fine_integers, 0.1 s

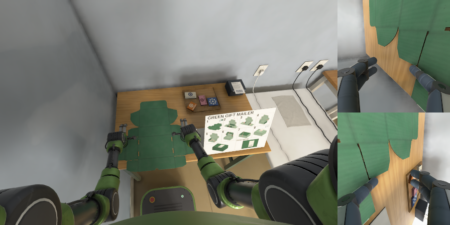R 553 -151 46, 76 -3 -64, 64 -2 77, 70, tips 0 -43 145, 12 44 147, -12 44 147. L 552 243 48, 77 2 -64, -64 -2 -77, 70, tips 0 43 145, 12 -44 147, -12 -44 147. Base. Camera 100 -6 1023, 51 -5 -86, -10 -99 0
55259,-15055,4618,17301,16681,7794,6998,0,-4288,14517,1152,4420,14693,-1151,4420,14693,55223,24259,4764,-17242,16728,-7801,6993,0,4293,14505,1152,-4409,14691,-1151,-4409,14691,0,0,0

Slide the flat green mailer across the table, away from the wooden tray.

51297,-15143,4366,17341,16626,7760,7890,0,-5188,14517,1151,4456,14694,-1152,4456,14694,51569,24245,4507,-17251,16726,-7796,7593,0,4912,14501,1152,-4428,14694,-1151,-4428,14694,-5,3,1
